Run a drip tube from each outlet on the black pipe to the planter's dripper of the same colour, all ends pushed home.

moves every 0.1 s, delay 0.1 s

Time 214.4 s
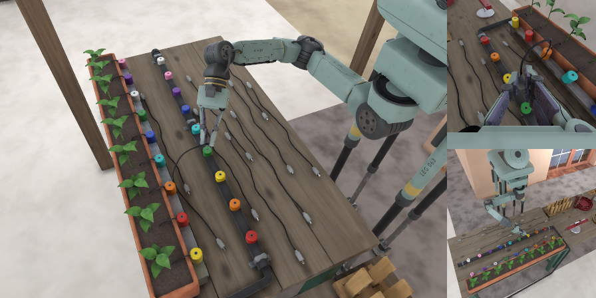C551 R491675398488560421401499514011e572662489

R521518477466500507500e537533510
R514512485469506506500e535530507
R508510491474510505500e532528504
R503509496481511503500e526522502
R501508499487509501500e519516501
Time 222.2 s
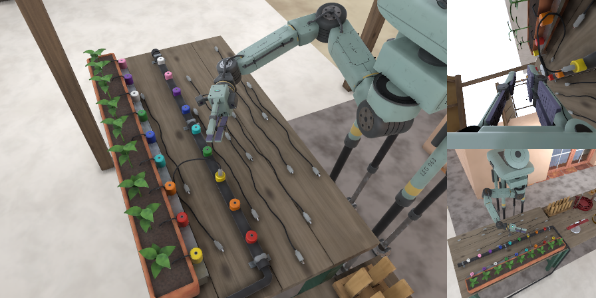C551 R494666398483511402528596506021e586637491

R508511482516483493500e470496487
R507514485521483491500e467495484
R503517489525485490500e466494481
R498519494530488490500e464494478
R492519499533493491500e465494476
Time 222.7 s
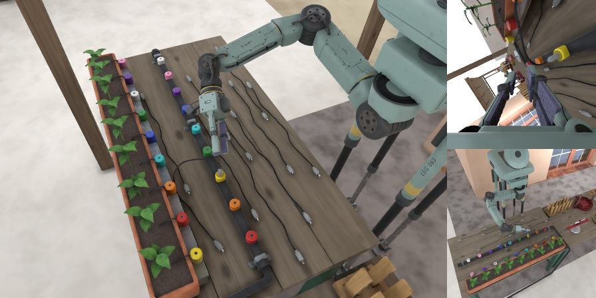C551 R497672391512539409534585541021e571635484

R485516505535498492500e466493474
R479512509536503493500e467494472
R473507512537508496500e469494471
R470502514535512499500e472494471
R469495514532516501500e476493472
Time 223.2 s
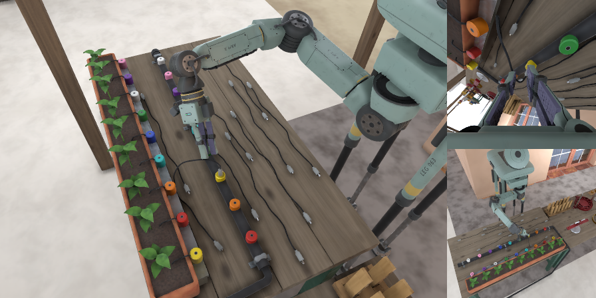C551 R487679394521585452545536582021e554632471

R470491513528518503500e478494473
R473488511524518504500e482495476
R476487510521517505500e485496478
R481487507516514505500e489496482
R487490505511511504500e492498487
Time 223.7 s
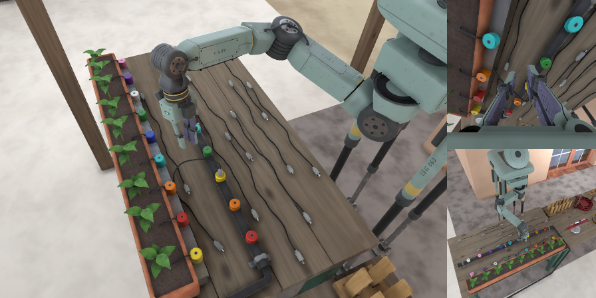C551 R473674400507599489568504573021e543630458

R492493503507507503500e496497492
R496497502e498499497
R499499501501501501500
hold
R500501500
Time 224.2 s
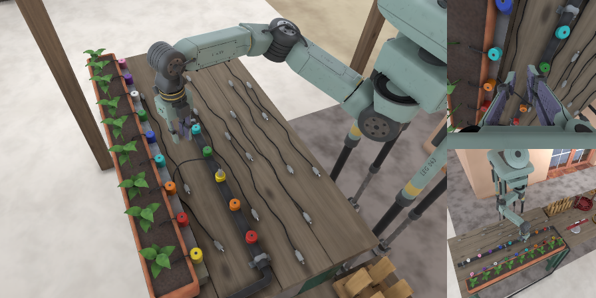C551 R470671401503600496574500567021e541629454

hold
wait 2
B500503500
B500508500
B500514500
B501520500
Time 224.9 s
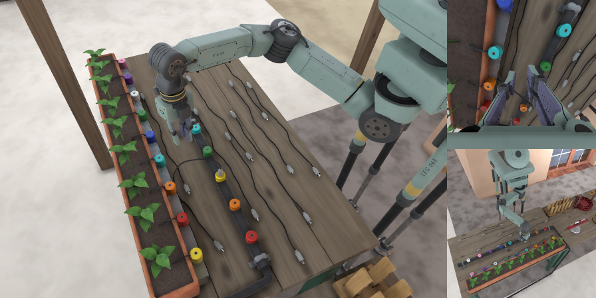C551 R471671400503600496574500567021e541629453

B501525500
B501530500
B501534500
B501537500
B501540501
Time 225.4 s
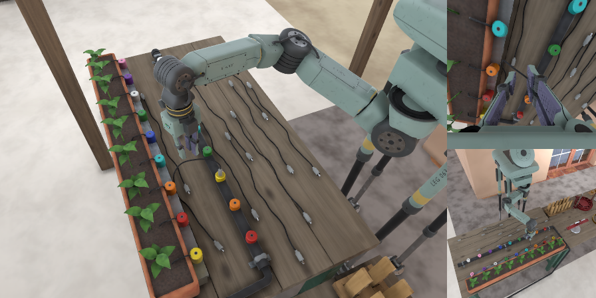C551 R476671386503600496574500567021e546629441

B501542501
B501544500
B501546500
B501546500
B501545500
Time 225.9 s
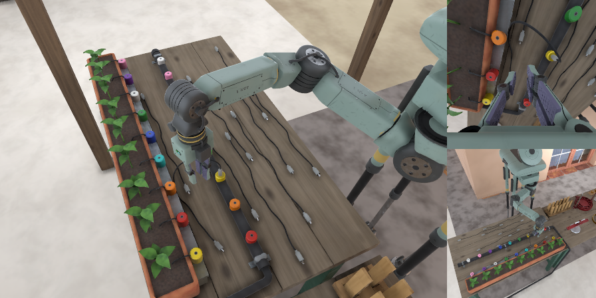C551 R485671365503600496574500567021e555629421

B502543500
B502540500
B501538501
B500534501
B500531500
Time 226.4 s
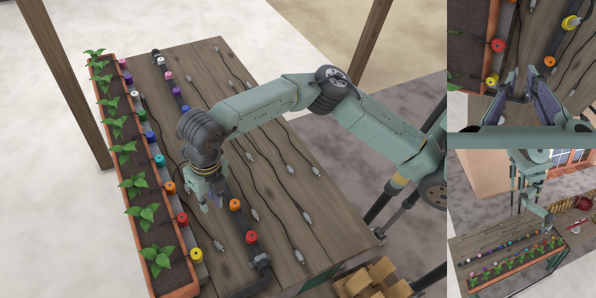C551 R493671345503600496574500567021e563629401

B501526500
B501521500
B501515500
B500510500
hold
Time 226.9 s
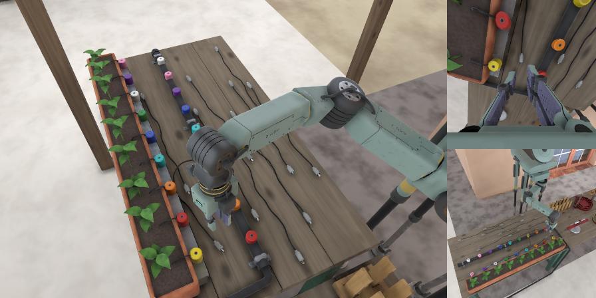C551 R497671335503600497574500567021e568629389

hold
hold
hold
hold
hold
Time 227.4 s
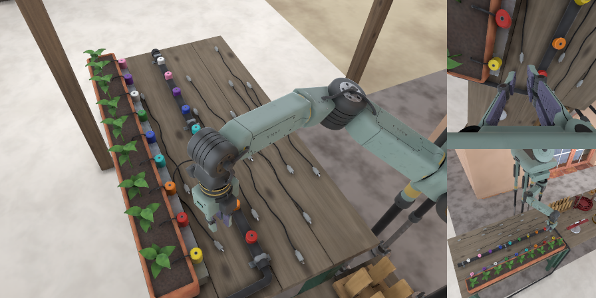C551 R498671335503600496574500567021e568629388

hold
R500504501
R499510501
R498519502
R497528503
R496536504500501500500
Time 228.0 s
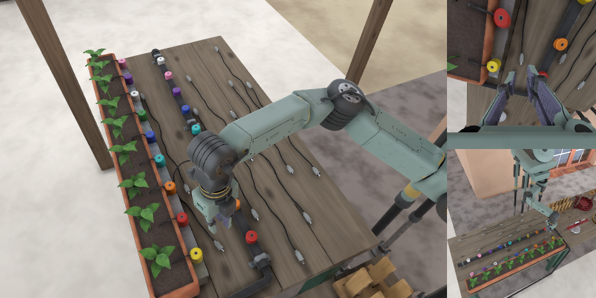C551 R497675335503600496574500567021e568631389

R496540505500502500500
R497541505500502500500
R497542504500502500500
R498538502
R499532501
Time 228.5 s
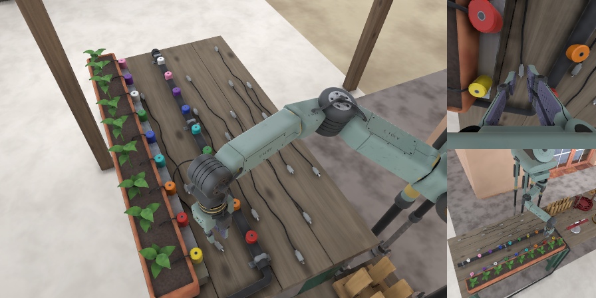C551 R496695337503600496576500565021e567640392

R500523500
R500514500
R500506500
R500503500
R500501500
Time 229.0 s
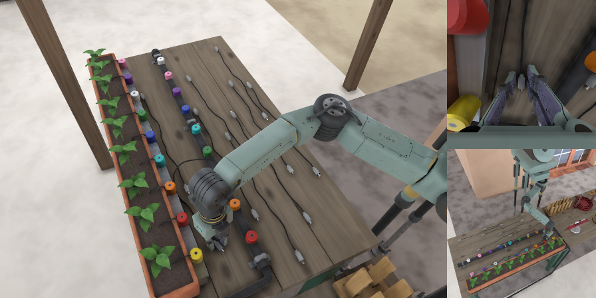C551 R495706337503600496576500565021e567645393

hold
hold
R500501500500500500479
hold
hold
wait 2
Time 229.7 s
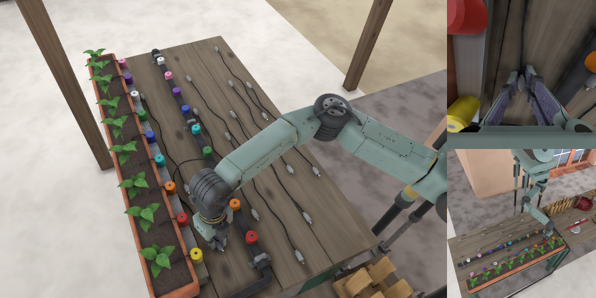C551 R495706337503600497576500565014e567645393

hold
hold
hold
hold
hold
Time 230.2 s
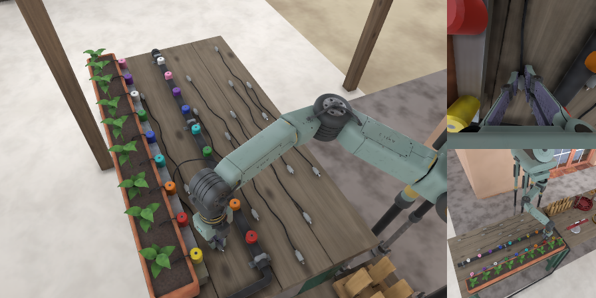C551 R495706337503600497576500565012e567645393

R500496500
R500487500
R498472500
R497455498
R495443494500495500500
